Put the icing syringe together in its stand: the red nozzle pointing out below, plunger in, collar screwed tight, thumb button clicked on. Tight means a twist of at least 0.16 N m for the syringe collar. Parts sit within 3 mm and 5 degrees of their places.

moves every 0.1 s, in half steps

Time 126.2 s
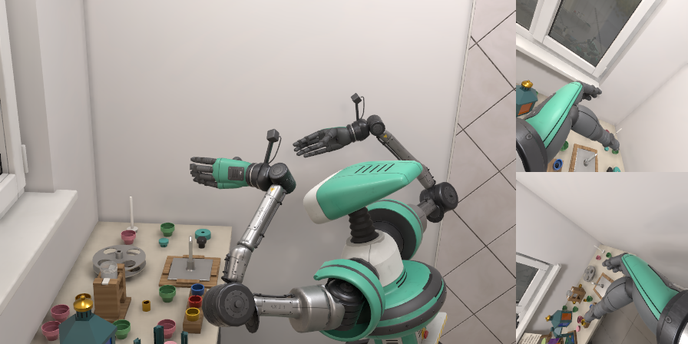C523 R550677734424522439446531578096t515488623i521606624m504606625r487607622l472604602e658721740 L483659651464523590593511534096t515512623i521394624m504394625r487393622l472396602e496706558

hold
R502496499 L502496499
R503488498e508484495 L503488498e498498508
R503478498e515470490 L505476497
R506468498501500502500e520454487 L506466498501500502500e499482513
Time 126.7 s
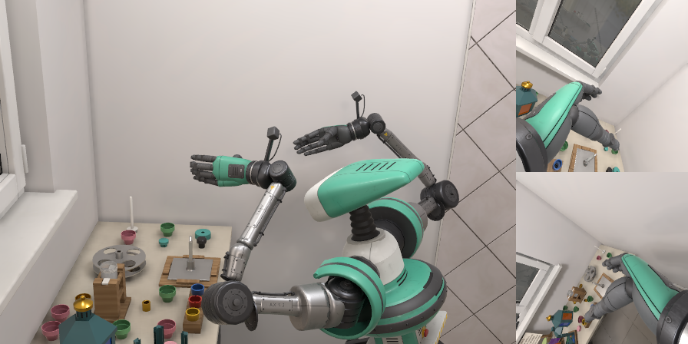C523 R550674734424522439446530578096t515488623i521606624m504606625r487607622l472604602e660718739 L484656650464523591593511534096t515512623i521394624m504394625r487393622l472396602e495705559

R504464500e518450488 L506464498e503480512
R503452498e516442492 L504454500e506472513
R502448499500500500500e516436495 L502448499e510464508
R502442499e512432497 L502440499e511458510
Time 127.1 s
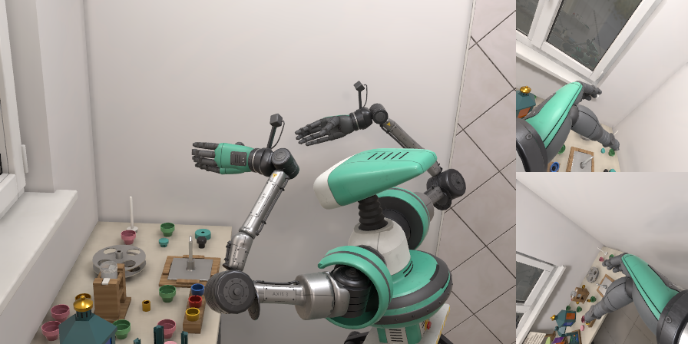C523 R551665734424522439446530578096t515488623i521606624m504606625r487607622l472604602e663707738 L485647650464522591593512534096t515512623i521394624m504394625r487393622l472396602e496699562

R500444500e511432498 L502442499e513458509
R500450500e514436496 L500450500e514460503
R500452500e513438494 L498454501501500502500e513462499
R500456500e509446496 L500456500e512466500
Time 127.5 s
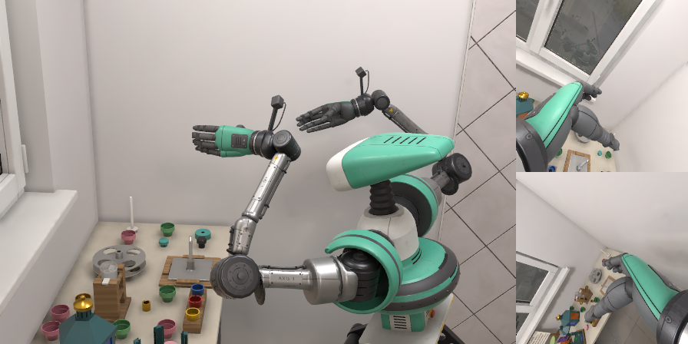C523 R551655734424522439446530578096t515488623i521606624m504606625r487607622l472604602e665694737 L485636650464522591593512534096t515512623i521394624m504394625r487393622l472396602e499691563

R499460498e507452500 L500460500500500500500e511468502
R498458501e509450499 L500456500e511464502
R500458500e509446496 L498458501e513462501
R500458500e508450497 L500460500e512464500
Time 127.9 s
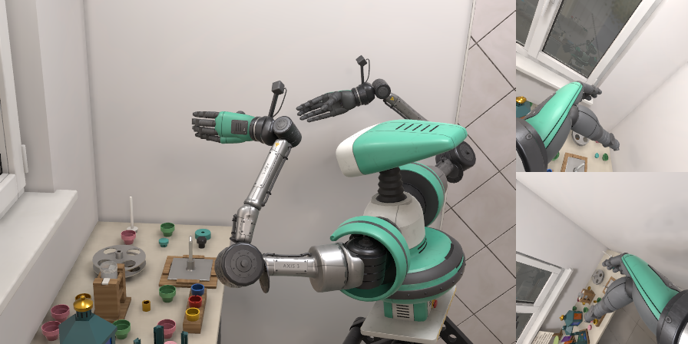C523 R551646734424522439446530578096t515488623i521606624m504606625r487607622l472604602e666684737 L485627650464522591593512534096t515512623i521394624m504394625r487393622l472396602e501684563

R500458500e504454500 L500460500e509466503
R498462501e504458500 L500462500e509468503
R498464501e504458500 L498464501e509470503
R500462500e504456500 L498462501e509468503
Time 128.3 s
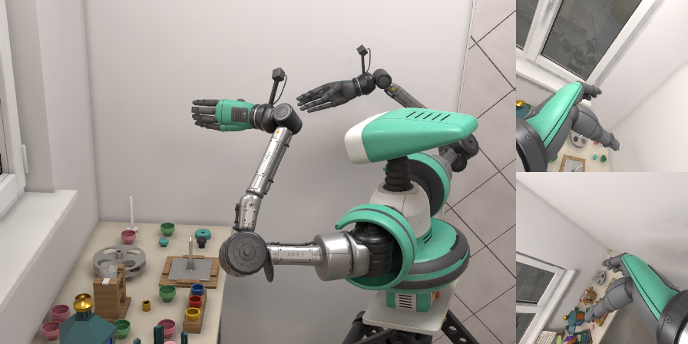C523 R551638734424522439445530578096t515488623i521606624m504606625r487607622l472604602e667675737 L485620650464522591593512534096t515512623i521394624m504394625r487393622l472396602e503677564

R500462500e506456498 L500462500e509468503
R500462500e504456500 L500462500e509468503
R500458500e503452501 L499458498e509464503
R500456500e504450500 L498456501e509464503
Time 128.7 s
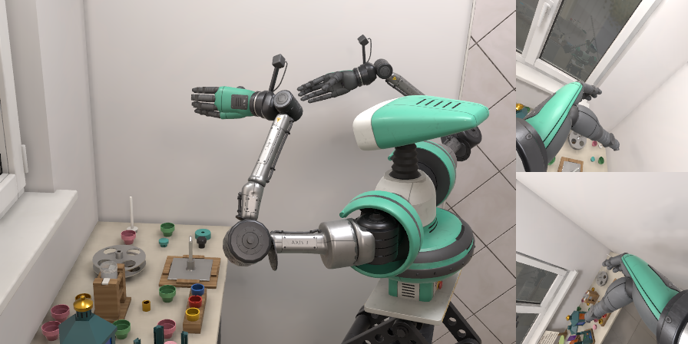C523 R551630734424522439445530578096t515488623i521606624m504606625r487607622l472604602e668666737 L484611650464522591593512534096t515512623i521394624m504394625r487393622l472396602e505670565

R498458501e504448500 L500458500e509462506
R498456501e503450501 L500458500e507464507
R498460501e501454502 L497460499e507466507
R499460498e503454501 L498460501e507466507
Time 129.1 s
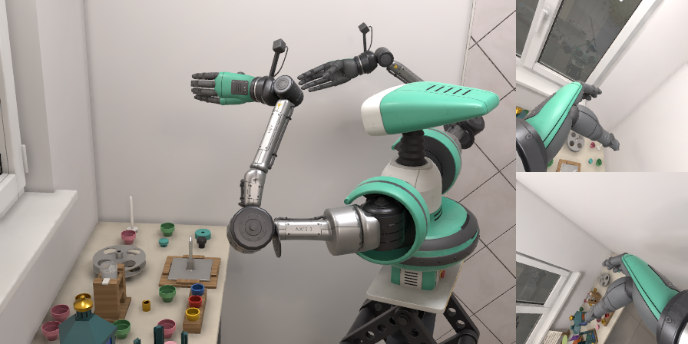C523 R550622734424522439446530578096t515488623i521606624m504606625r487607622l472604602e668656737 L484603650464522591593512534096t515512623i521394624m504394625r487393622l472396602e507663566

R497456499e504450500 L498456501e507462507
R500456500e502450499 L498456501e506464510
R501460502e502452499 L498460501499500498500e506468510
R498456501e502450499 L498458501e506466513
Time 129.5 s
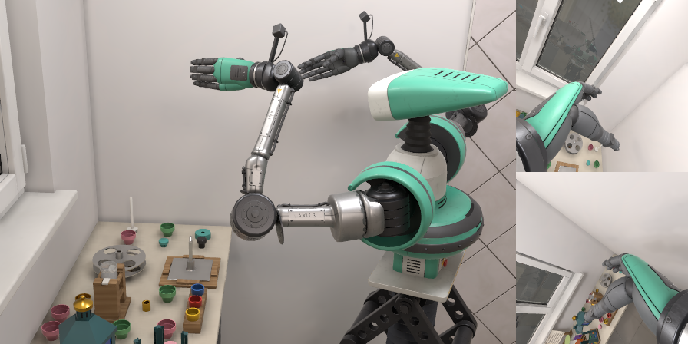C523 R550613734424522439446530578096t515488623i521606624m504606625r487607622l472604602e669646737 L484595650464522591593512534096t515512623i521394624m504394625r487393622l472396602e508656568

R498454501499500498500e502448499 L498456501e506466513
R498458501e502448499 L498458501e505470516
R500466500e508448495 L498464501e505474516
R497472499e513450491 L500470500e506480513
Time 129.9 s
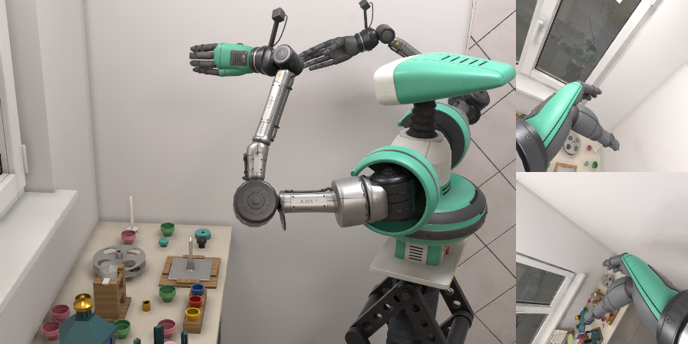C523 R550605734424522439446531578096t515488623i521606624m504606625r487607622l472604602e670636737 L483586650464523591593511534096t515512623i521394624m504394625r487393622l472396602e509650571

R500482500e512464492 L500482500e504492514
R500490500e507480496 L500492500e502502518
Le501506516
hold
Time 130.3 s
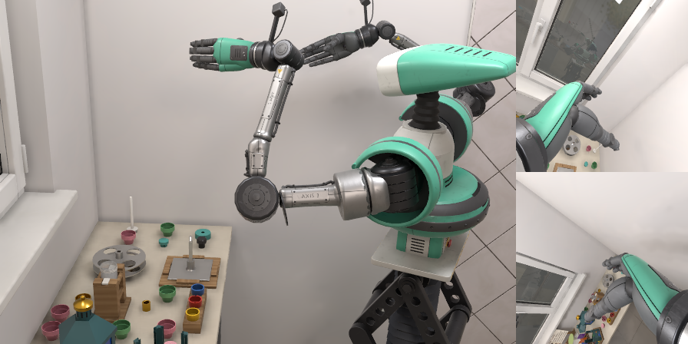C523 R550603734424522439446531578096t515488623i521606624m504606625r487607622l472604602e671631735 L484584650464523591593511534096t515512623i521394624m504394625r487393622l472396602e510650573

hold
hold
hold
B501500501
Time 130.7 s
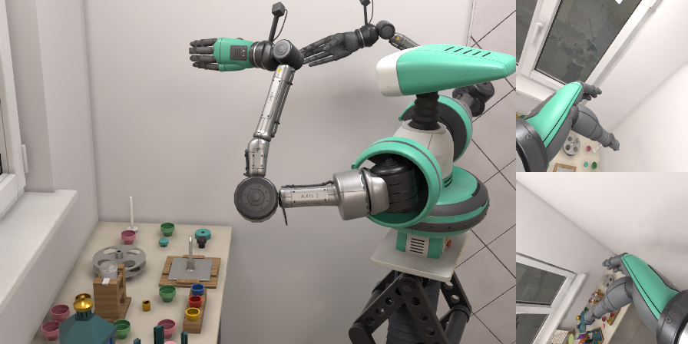C523 R550603734424522439446531578096t515488623i521606624m504606625r487607622l472604602e671631735 L483584651464523591593511534096t515512623i521394624m504394625r487393622l472396602e510650574

B504500508
B510501519
B518502534
B526503547
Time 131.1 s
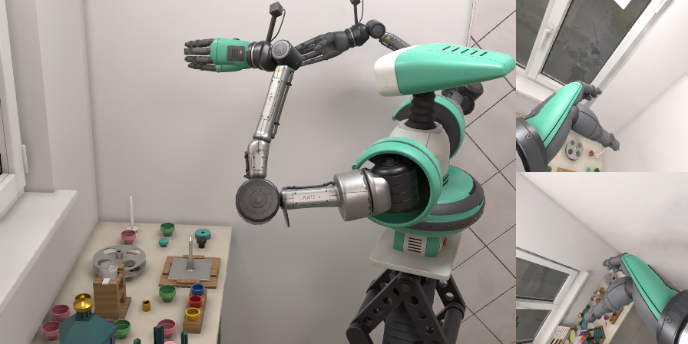C523 R540602732428522434441530575096t515488623i521606624m504606625r487607622l472604602e663631740 L479584644458522588591512540096t515512623i521394624m504394625r487393622l472396602e509650570

B532504558
B537505567
B540506575
B543506580
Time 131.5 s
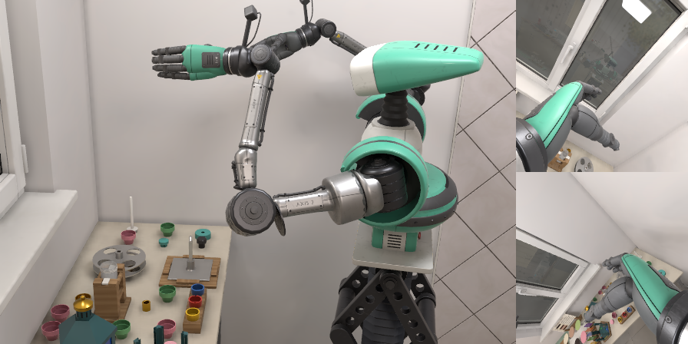C523 R504603721442522421428531562096t515488623i521606624m504606625r487607622l472604602e627631751 L461584623442523578581511557096t515512623i521394624m504394625r487393622l472396602e506650557

B544507582
B544507581
B542507579
B539505573
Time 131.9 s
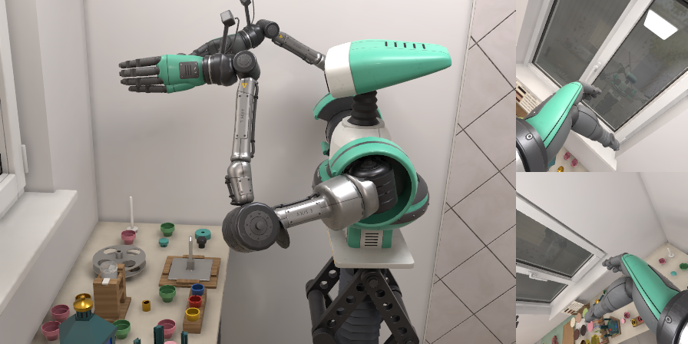C523 R468603699461522410416531544096t515488623i521606624m504606625r487607622l472604602e581631757 L448584594426523564567511574096t515512623i521394624m504394625r487393622l472396602e507650540

B535504565
B529504555
B523503544
B516502530
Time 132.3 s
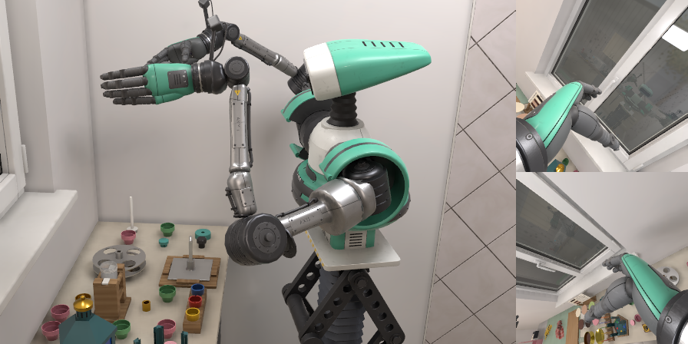C523 R447603681475522406410531531096t515488623i521606624m504606625r487607622l472604602e548631754 L443584574418523552555511583096t515512623i521394624m504394625r487393622l472396602e510650528

B509500516
L507496503
hold
hold
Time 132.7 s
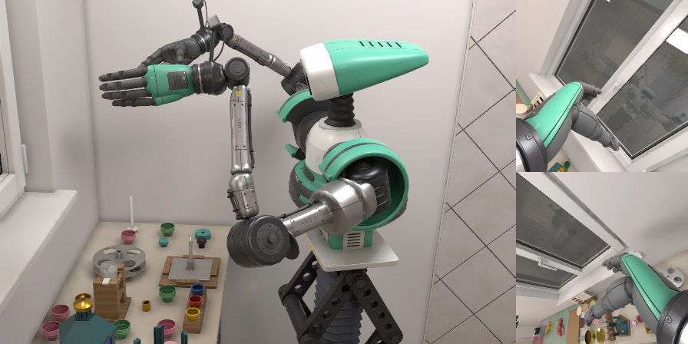C523 R446603679476522405410531530096t515488623i521606624m504606625r487607622l472604602e542631753 L443584572417523551554511583096t515512623i521394624m504394625r487393622l472396602e511650526

hold
hold
hold
hold
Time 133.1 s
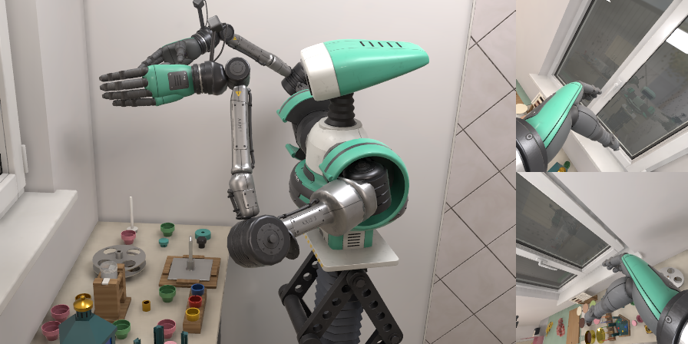C523 R446603679476522405410531530096t515488623i521606624m504606625r487607622l472604602e543631753 L443584572417523551554511583096t515512623i521394624m504394625r487393622l472396602e511650526

hold
hold
hold
Ri499500500m500491500r500498500
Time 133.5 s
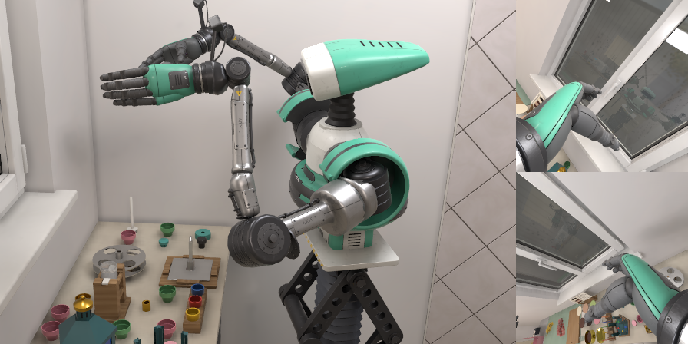C523 R446603679476522405410531530096t515488623i521606624m504606625r487607622l472604602e542631753 L444584572417523551554511583096t515512623i521394624m504394625r487393622l472396602e511650526

Ri497500500m500470494r500475500l501490505
Ri495500500m501448474r501445484l504460505
Ri495500500m502450454r502441458l507438483
Rm502471458r502463447l506449456
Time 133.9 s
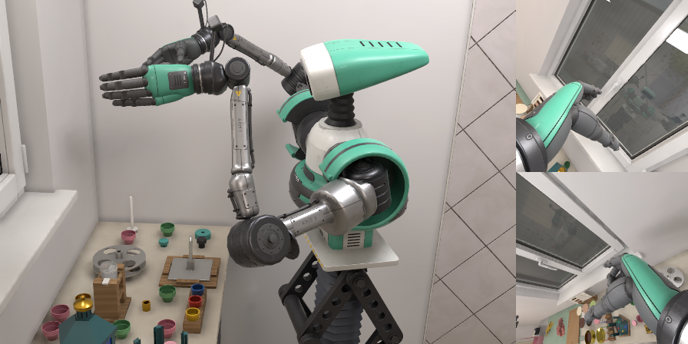C523 R446603679476522405410531530073t515488623i516605624m505547589r489544592l477549598e542631753 L443584572417523551554511583096t515512623i521394624m504394625r487393622l472396602e511650526

Rl503477457
Rl500499476
Rm500499497r501500496l500501492
Rl500500496
Rm500500499r500500499l500500498
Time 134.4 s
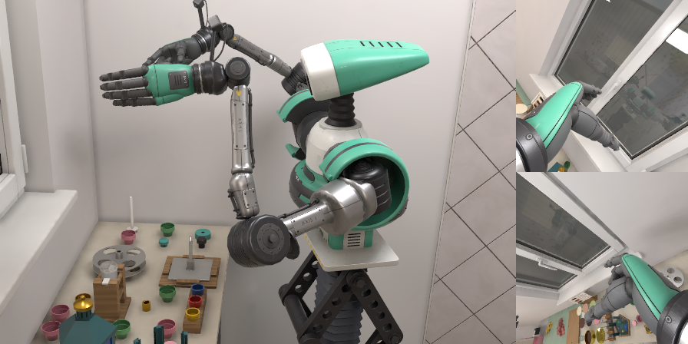C523 R446603679476522405410531530072t515488623i515605624m506543574r490540567l478539561e542631753 L443584572417523551554511583096t515512623i521394624m504394625r487393622l472396602e511649526

Rl500500498
hold
R499500498
R497500492493500497500
R494502483487498494500
R487504473478498488500
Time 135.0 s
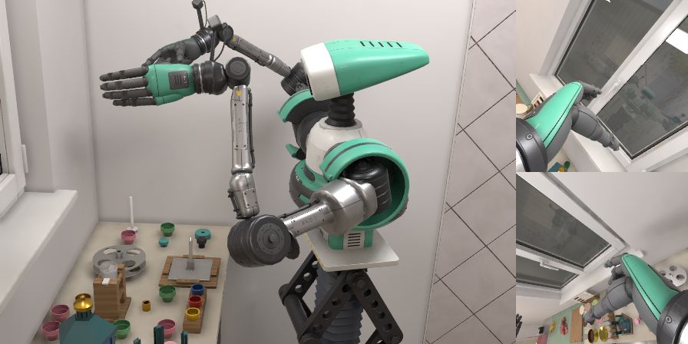C523 R446602678477520405410533529072t515488623i515605624m506544574r490540566l478539559e542631753 L444584572417523551554511583096t515512623i521394624m504394625r487393622l472396602e511649526

R483506463470498483500
R481506455462498477500
R478508448453496471500
R474512441446496464500
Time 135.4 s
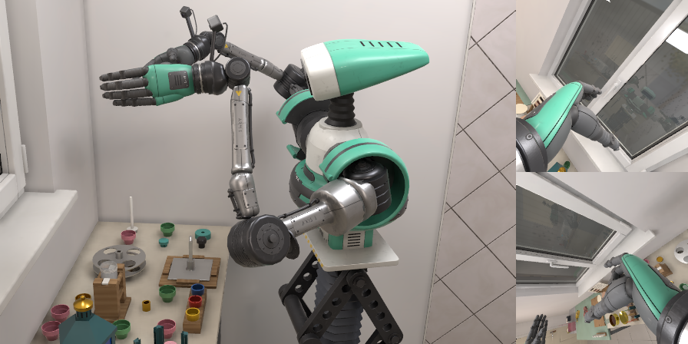C523 R442603669480497402416553515072t515488623i515605624m506544574r490540566l478539559e535633753 L444584572417523551554511583096t515512623i521394624m504394625r487393622l472396602e511649526

R470516438437496455500
R468522435430496447500
R466526436423496440500
R465532439420496430500
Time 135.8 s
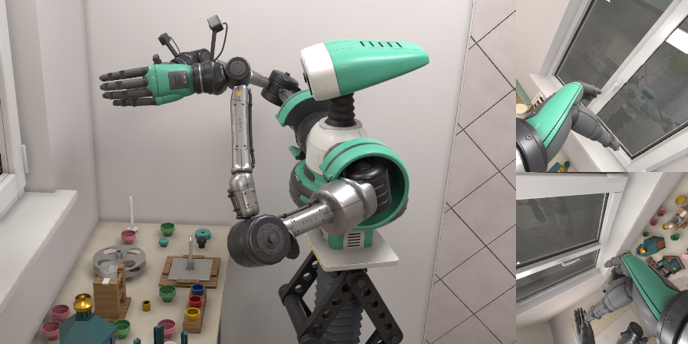C523 R435605657475460412441578482072t515488623i515605624m506544574r490540566l478539559e525637751 L443584572417523551554511583096t515512623i521394624m504394625r487393622l472396602e511649526

R464542445414494422500e449544483 Le502500499
R464552447412494414500e449554480
R462564453406494406500e454564477
R463572457403494401500e459568474
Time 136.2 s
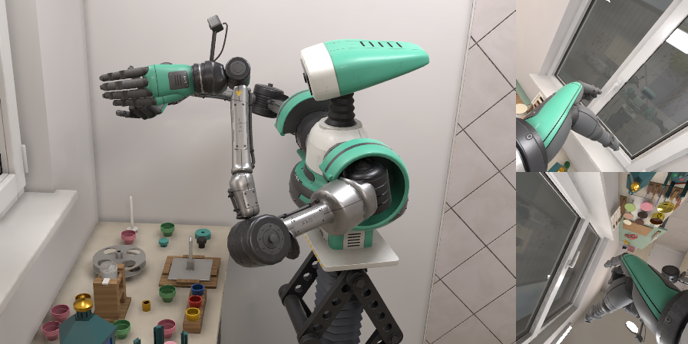C523 R427614647446438443490572431072t515488623i515605624m506544574r490540566l478539559e515647747 L443584572417523551554511583096t515512623i521394624m504394625r487393622l472396602e511649526

R463586462401494395500e467576471
R468596466399494391500
R476606470398496390500
R484618472398496390500e496586464
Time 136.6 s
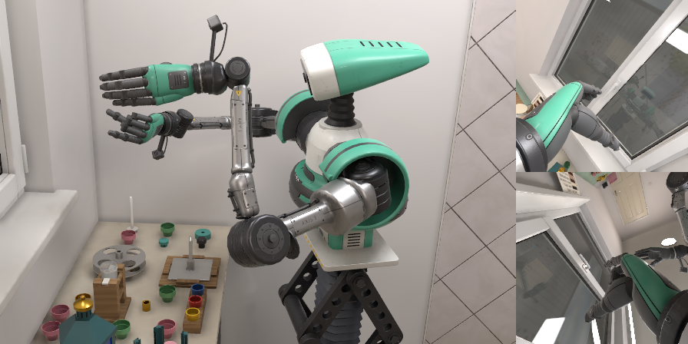C523 R418634642408468476524502403072t515488623i515605624m506544574r490540566l478539559e510663740 L443584572417523551554511583096t515512623i521394624m504394625r487393622l472396602e511649526

R491624475395500392500e506588461
R497630481390508395500e517594456
R506638487388516396500e532598451
R515644493391522401500e545596447
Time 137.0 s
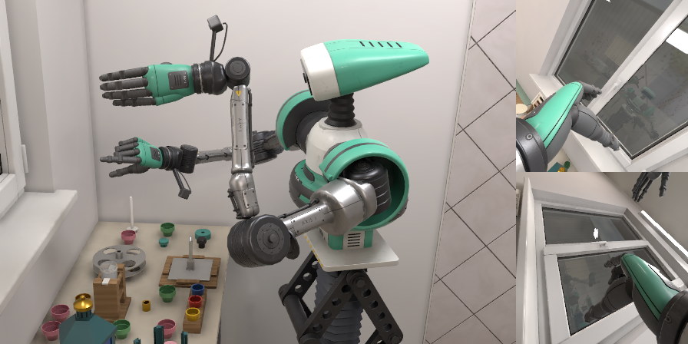C523 R417663638405527482492427432072t515488623i515605624m506544574r490540566l478539559e513682732 L443584572417523551554511583096t515512623i521394624m504394625r487393622l472396602e511649526

R525642498394528406500e555588448
R535640503402534414500e562578448
R544634505408538419500e567568449
R549626509417542427500e568556451
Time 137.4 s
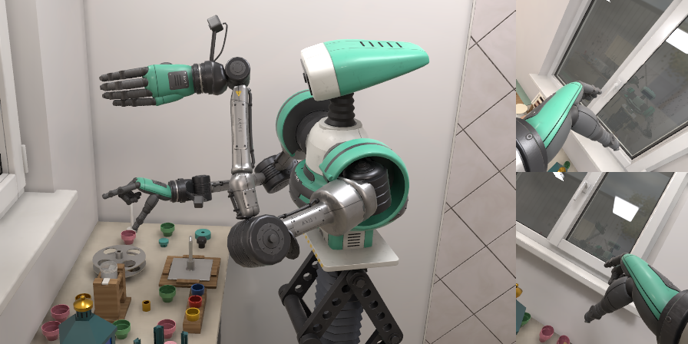C523 R424693638429563467434425498072t515488623i515605624m506544574r490540566l478539559e525698721 L443584572417523551554511583096t515512623i521394624m504394625r487393622l472396602e511649526

R553616511424544434500e566546455
R555604512434544442500e563538457
R557592511444542450500e559530462
R551578510456538457500e551522465
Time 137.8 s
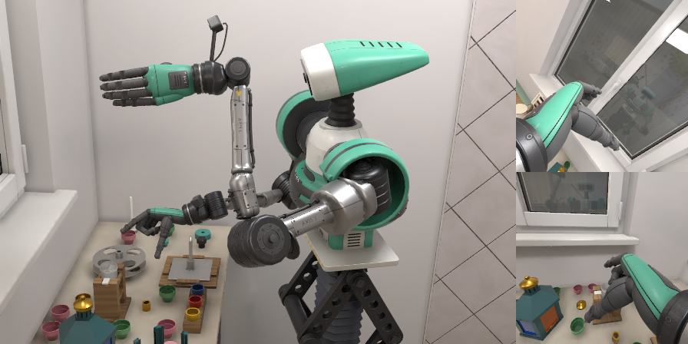C523 R436715640446570453418468548072t515488623i515605624m506544574r490540566l478539559e538706713 L444584572417523551554511583096t515512623i521394624m504394625r487393622l472396602e511649526

R546562509465534463500e543516470
R539548508472528471500e534510476
R530536507480520480500e525508484
R519522504490512488500e515504490
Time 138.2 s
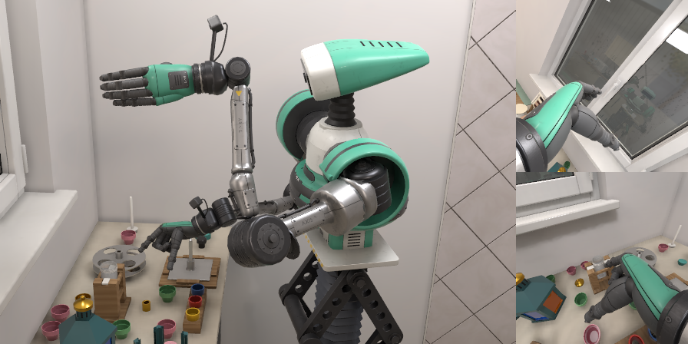C523 R444725642450570449426497567072t515488623i515605624m506544574r490540566l478539559e546708708 L444584572417523551554511583096t515512623i521394624m504394625r487393622l472396602e511649526

R510510501496506493500
hold
hold
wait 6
R500500500
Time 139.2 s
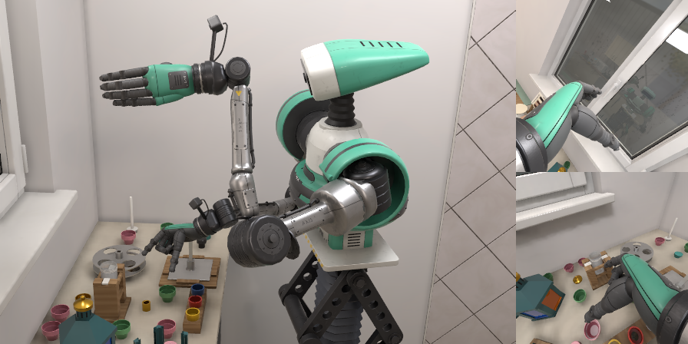C523 R445727642451571449428500569072t515488623i515605624m506544574r490540566l478539559e547709708 L444584572417523551554511583096t515512623i521394624m504394625r487393622l472396602e511649526

hold
Ri500498501
R509506503500502500500t500506502i500488502
R523518509502506499500t500511501i500483501
R541532516503510498500t500511501i500486500
R556542524504514495500t500511500i500490500
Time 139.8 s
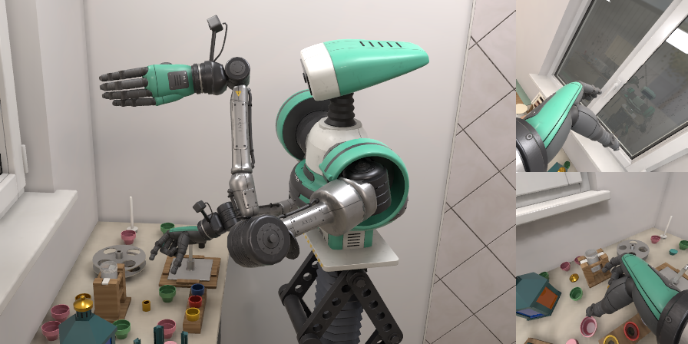C523 R449730644450572451430500572053t515498625i515589625m506544574r490540566l478539559e552708708 L443584572417523551554511583096t515512623i521394624m504394625r487393622l472396602e511649526

R568552528504516495500t500511500i500489500e560486509
R574558531504518495500t500512500i500489500e561482510
R574558531506516494500t500511500i500495500
R568554528506516494500t500505500
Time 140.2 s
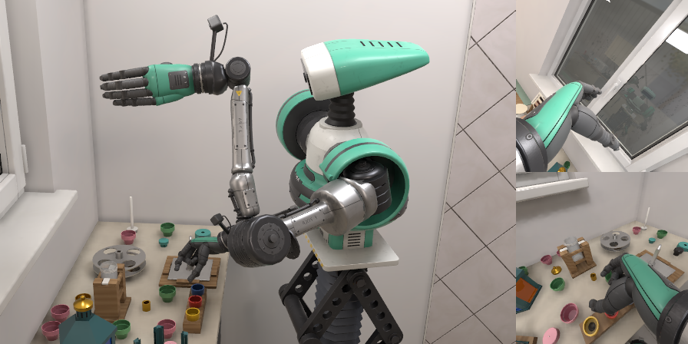C523 R463741650448575459439500579034t515511625i515577625m506544574r490540566l478539559e564705710 L444584572417523551554511583096t515512623i521394624m504394625r487393622l472396602e511649526

R558546524504514495500t500512499i501485498m500500499r500500499l501500499
R551540520502512496500t499500500i500498500m500500501r501500500l501500500
R541532516503510498500t500501500i500499500r500500501
R529526512503508498500t500499500i499507501m500500501r500500501
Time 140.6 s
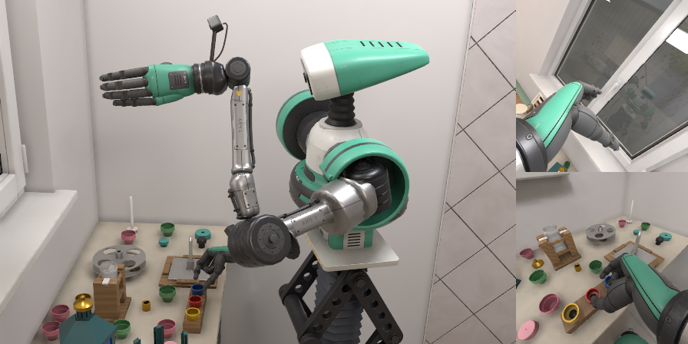C523 R473749654446577465445500584026t515517624i515571625m506544574r490540566l479539559e572702709 L444584572417523551554511583096t515512623i521394624m504394625r487393622l472396602e511649526

R517516508
R507506503i500502500
hold
hold
R500500500
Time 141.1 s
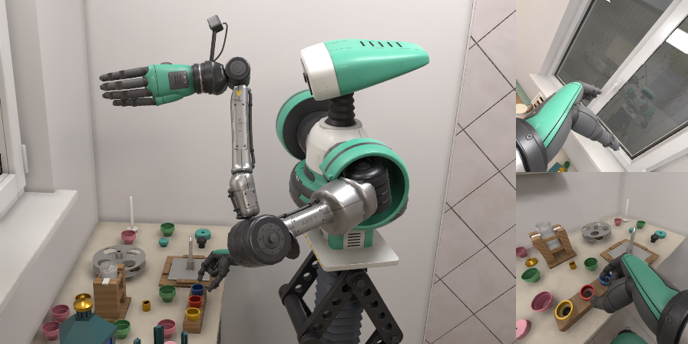C523 R476752656446578468448499585028t515517624i515576625m506544575r490540567l479539559e574701709 L443584572417523551554511583096t515512623i521394624m504394625r487393622l472396602e511649526

R499502498
R487510487499502498500
R476522477e476522477
R471532473
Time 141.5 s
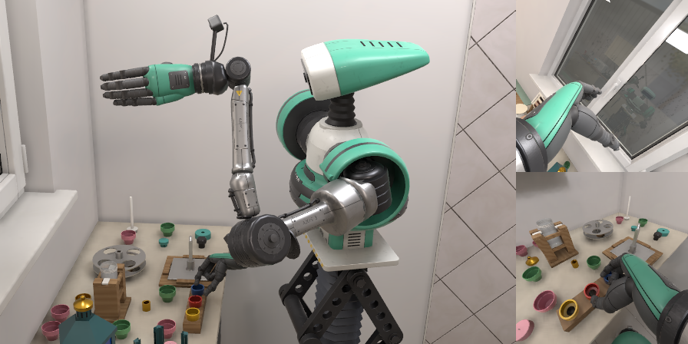C523 R473755653446578468449500586028t515517624i515576625m506544575r490540567l479539559e572704706 L444584572417523551554511583096t515512623i521394624m504394625r487393622l472396602e511649526

R477538479
R484534486497500499500
R491528494
hold
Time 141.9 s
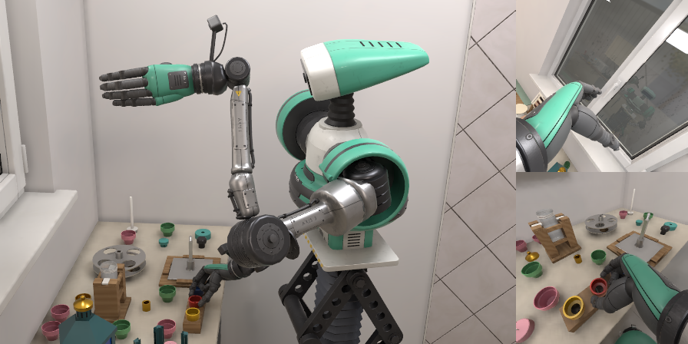C523 R470761651446578467449501586028t515517624i515576625m506544575r490540567l479539559e568707703 L443584572417523551554511583096t515512623i521394624m504394625r487393622l472396602e511649526

R500504500
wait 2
Rt500503500i500497500
Rt500505500i500495500
Rt500505500i500495500
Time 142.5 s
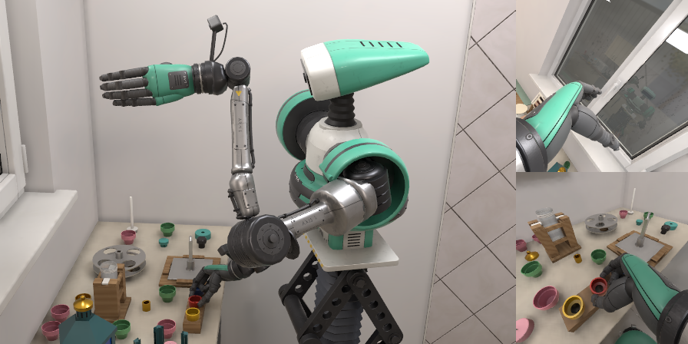C523 R470762651446578467449501586023t515520624i515573625m506543575r490540567l479539559e568707702 L444584572417523551554511583096t515512623i521394624m504394625r487393622l472396602e511649526

Rt500504500i500495500
Rt500499500i500499500
Rt500504499i500495499m500500499r500500499
Rt501509498i501491498m500500497r500500497l500500498
Rt501512498i501489498
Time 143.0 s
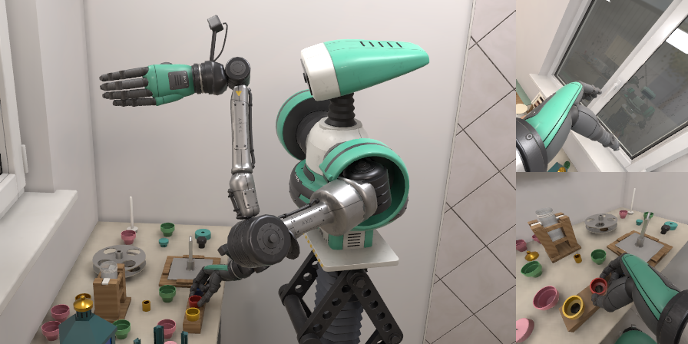C523 R470762651446578467449501586020t515522624i515571625m506543573r490540565l479539559e568707702 L444584572417523551554511583096t515512623i521394624m504394625r487393622l472396602e511649526

Rm500500497r500500497l501500497
Rt500512498i501489498m500500497r500500497
Rm500500497r500500497l501501497
Rm500500497r500500497
Rt501511498m500500497r500500497l500500498
Rm500500497r500500497l500500498
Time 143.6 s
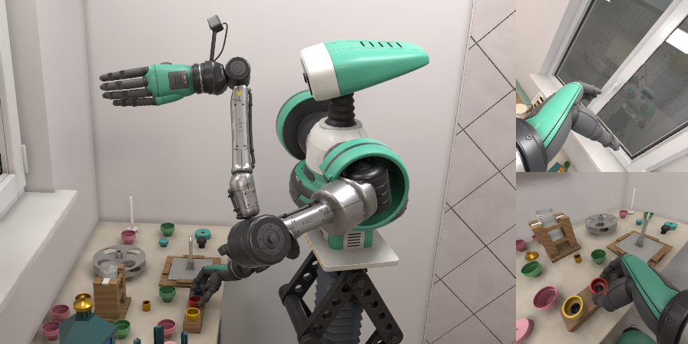C523 R470762651446578467449501586019t515523624i515571625m506544568r490540560l479540554e568707702 L444584572417523551554511583096t515512623i521394624m504394625r487393622l472396602e511649526

R500488500
R500472500m500500497r500501498l500501498
R498450501
R497430502e502496511
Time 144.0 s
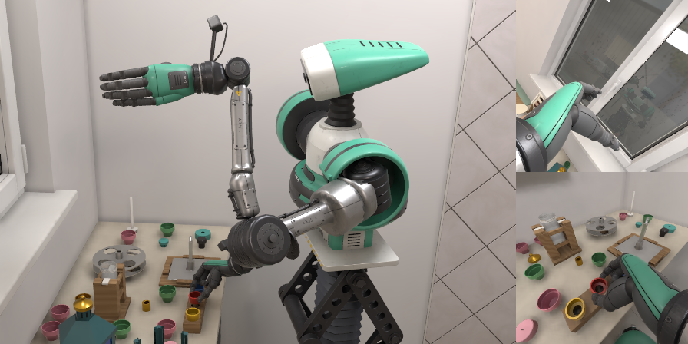C523 R470757651447578467449501586019t515523624i515571625m506544564r491541557l479541552e569706703 L443584572417523551554511583096t515512623i521394624m504394625r487393622l472396602e511649526

R483416504m500501499r499501499l500501499e493500507
R466410506501500502500e478506500
R446410509e464514492
R437412510t500511498r500502499e451518486
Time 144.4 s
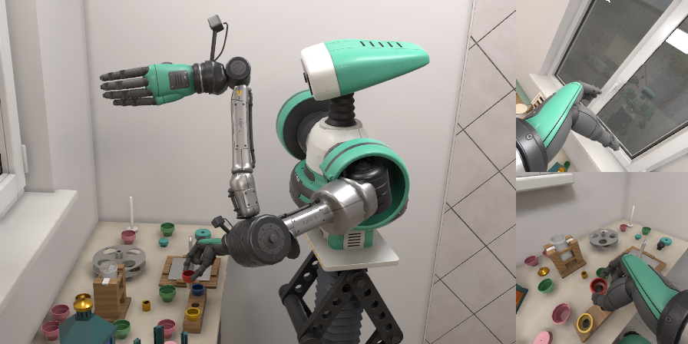C523 R464739652446578467448501586020t515523624i515570625m506545563r490541557l478542551e565707703 L444584572417523551554511583096t515512623i521394624m504394625r487393622l472396602e511649526

R427420512e440520481
R417430515e429520479
R408446516e419516478
R402460518
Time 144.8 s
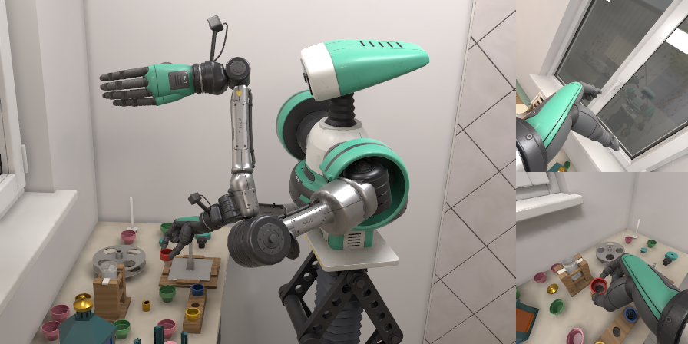C523 R448725654446578467448501586020t515523624i515570625m506545563r490543556l478542551e552711699 L444584572417523551554511583096t515512623i521394624m504394625r487393622l472396602e511649526

R404472517500498500500
R408482516
R419490514
R432496513e444496494
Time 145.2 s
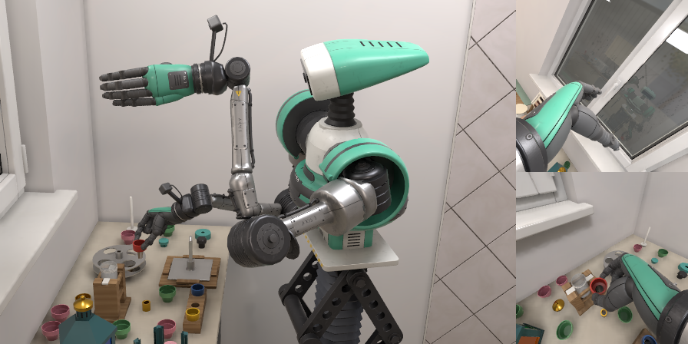C523 R430721657447578466447501585020t515523624i515570625m506545563r490543556l478542551e537712695 L443584572417523551554511583096t515512623i521394624m504394625r487393622l472396602e511649526

R447500510e456494498
R459500507
R474498505501500502500
hold
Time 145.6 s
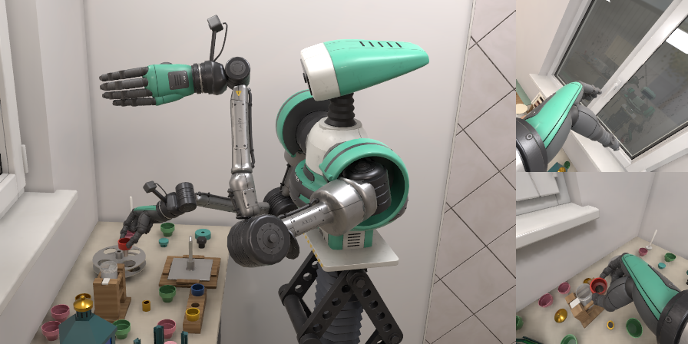C523 R421721659447578466447501585020t515523624i515570625m506545563r490543556l478542551e530711694 L443584572417523551554511583096t515512623i521394624m504394625r487393622l472396602e511649526

hold
hold
hold
R497500499
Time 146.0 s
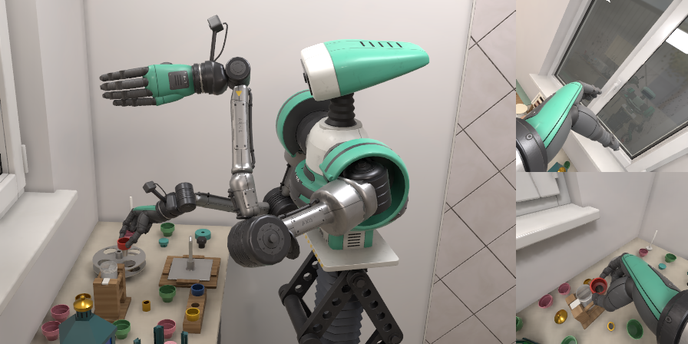C523 R421721659446577467447500585020t515523624i515570625m506545563r490543556l478542551e530711694 L444584572417523551554511583096t515512623i521394624m504394625r487393622l472396602e511649526

R487502491
R475506483
R465512475499500498500
R458516472
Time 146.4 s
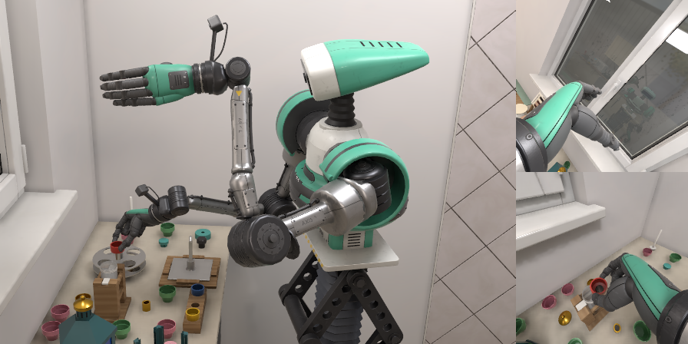C523 R415723655447578466448501585020t515523624i515570625m506545563r490543556l478542551e526710691 L444584572417523551554511583096t515512623i521394624m504394625r487393622l472396602e511649526

R463524476
R474532481e476492499
R486536490
R493532497
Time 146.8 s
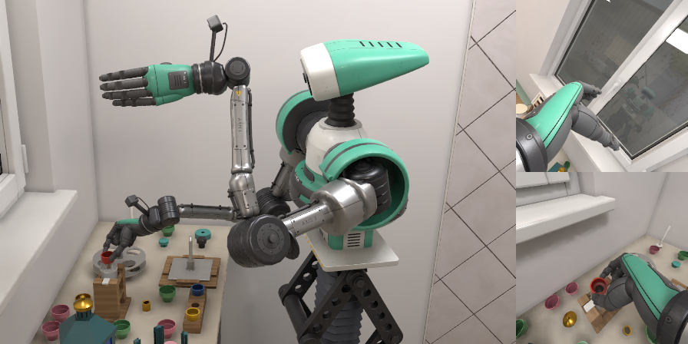C523 R410729652447578466448501585020t515523624i515570625m506545563r490543556l478542551e521709689 L443584572417523551554511583096t515512623i521394624m504394625r487393622l472396602e511649526

R500530500
R503524501
hold
R500504500
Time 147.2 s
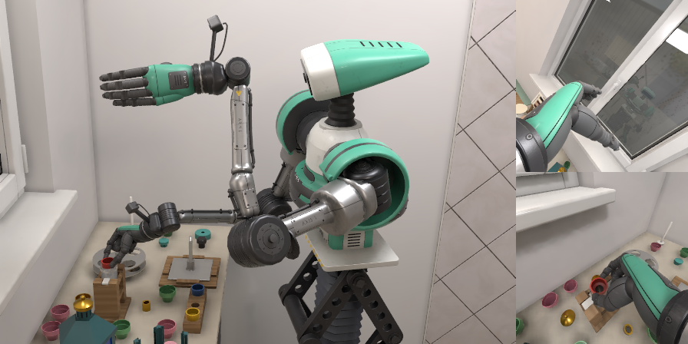C523 R410733652447578466448501585020t515523624i515570625m506545563r490543556l478542551e522709689 L444584572417523551554511583096t515512623i521394624m504394625r487393622l472396602e511649526

R500500500
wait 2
R500498500500498500500t500506499i501494499
Rt500501500i500499500
Rt500499500i500501500
